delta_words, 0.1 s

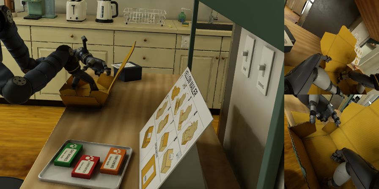R -239 543 1381, -11 99 -3, 87 11 49, 66, tips 15 7 124, 21 88 125, 4 87 125, -12 88 122, -28 90 109. L -201 470 1526, -4 23 -97, -100 -3 4, 96, tips 16 12 123, 24 -106 124, 7 -107 125, -10 -40 66, -22 -39 59. Base. Camera 1425, 2 35 94, 100 -5 0

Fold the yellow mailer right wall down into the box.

R left 1 down 15 near 1 tipnear 1 tipleft 3 open 9t500500500i500500500m500519501l500500500 L left 14 down 3 near 2 tipleft 1t500499500i500500500m499501500r500500499l500501499 B500500500
